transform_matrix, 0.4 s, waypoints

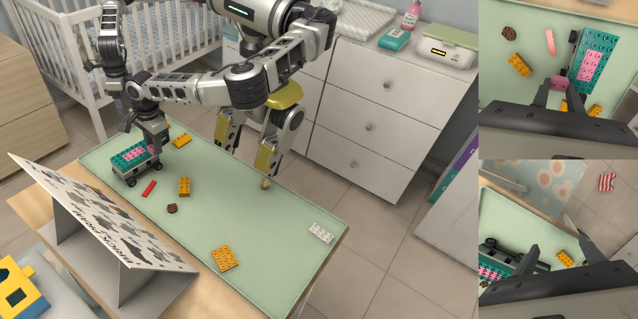R 400 -245 113, 0 0 -100, -64 -77 0, 76. L 448 2 119, 0 0 -100, 3 -100 -1, 31. Base. Camera 789 657 787, -52 -48 -71, -71 71 4
right matrix: 0.769 -0.640 0.001 0.400 -0.640 -0.769 -0.004 -0.245 0.004 0.002 -1.000 0.113; gripper: 0.076
left matrix: 0.999 0.034 -0.004 0.448 0.034 -0.999 0.005 0.002 -0.004 -0.005 -1.000 0.119; gripper: 0.031
base: 0.000 0.000 0.000

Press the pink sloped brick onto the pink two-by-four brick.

right matrix: 0.769 -0.640 0.001 0.400 -0.640 -0.769 -0.003 -0.244 0.003 0.002 -1.000 0.113
left matrix: 1.000 0.027 0.004 0.473 0.027 -1.000 -0.003 -0.050 0.004 0.004 -1.000 0.125; gripper: 0.021
